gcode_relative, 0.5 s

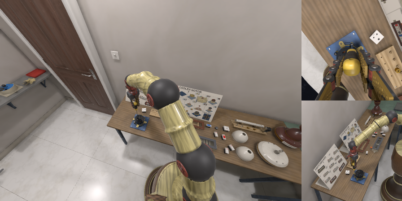R 597 376 234, -1 0 -100, 75 -66 -1, 31. Base. Camera 55 202 957, 64 4 -77, 7 -100 0

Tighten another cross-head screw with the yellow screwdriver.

G91 G1 X-1.3 Y0.3 Z1.5 A0.4 B0.4 C55.1 S21.5
